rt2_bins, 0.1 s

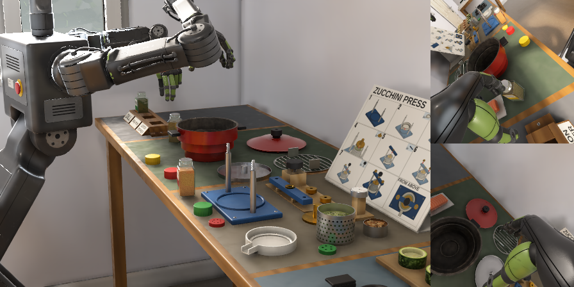R 468 -151 304, 0 0 -100, 100 0 0, 96, tips 15 -12 123, 21 106 124, 4 106 125, -13 107 122, -28 104 102. L 517 213 151, 1 0 -100, 19 98 0, 73, tips 15 -3 124, 24 -91 126, 6 -90 125, -10 -40 66, -22 -39 59. Base. Camera -587 -1830 611, 52 81 -27, 84 -54 -1

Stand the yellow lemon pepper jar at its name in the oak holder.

0 128 128 128 128 128 128 0 128 128 128 128 128 128 128 128 128 128 128 128 128 128 128 125 110 124 128 128 103 61 128 128 128 128 128 128 128 128 128 128 128 128 128 128 128 128 128 128
